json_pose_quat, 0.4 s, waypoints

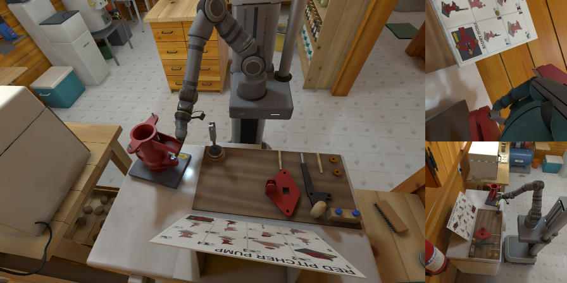R 435 -282 98, 40 -32 -86, 92 16 36, 48, tips 13 -4 105, 13 76 107, 5 36 63. Base. Camera 880 -30 722, -61 -15 -78, -13 99 -9
{"arm": {"position": [0.435, -0.282, 0.098], "rotation": [0.266, 0.647, 0.714, 0.014], "gripper": 0.048, "thumb": [0.013, -0.004, 0.105], "index": [0.013, 0.076, 0.107], "middle": [0.005, 0.036, 0.063]}, "base": [0.000, 0.000, 0.000]}

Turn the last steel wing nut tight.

{"arm": {"position": [0.452, -0.303, 0.097], "rotation": [0.266, 0.648, 0.714, 0.014], "gripper": 0.053, "thumb": [0.013, -0.004, 0.104], "index": [0.014, 0.087, 0.104], "middle": [0.005, 0.036, 0.062]}}
